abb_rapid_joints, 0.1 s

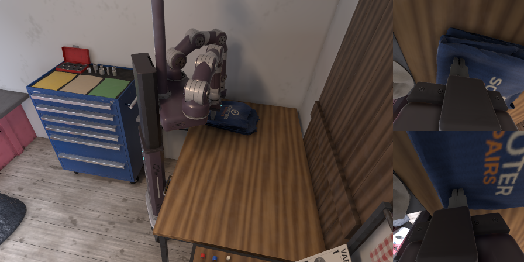R joints -53 64 15 88 -3 12 2, 300 128 860, 1 0 -100, 81 -58 1, 2. L joints 14 54 31 90 2 4 39, 401 271 860, 1 0 -100, 81 -58 1, 2. Torso joints 855. Base. Camera -278 -1122 1865, 27 72 -64, 95 -32 3
T_ROB_R: MoveAbsJ [-53.4,64.3,15.5,88.1,-2.6,12.0,1.5], vmax, fine, tool0;
T_ROB_R: g_MoveTo 2.3;
T_ROB_L: MoveAbsJ [13.6,54.1,30.9,90.3,2.1,4.0,38.7], vmax, fine, tool0;
T_ROB_L: g_MoveTo 2.5;
Set_torso [855.1];
Set_base [0.0,0.0,0.0];

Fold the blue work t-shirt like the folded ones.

T_ROB_R: MoveAbsJ [-54.2,64.6,15.5,87.9,-1.5,12.0,1.2], vmax, fine, tool0;
T_ROB_R: g_MoveTo 6.3;
T_ROB_L: MoveAbsJ [14.4,54.1,31.3,90.9,1.5,3.4,38.5], vmax, fine, tool0;
T_ROB_L: g_MoveTo 6.3;
Set_base [0.1,0.0,0.0];
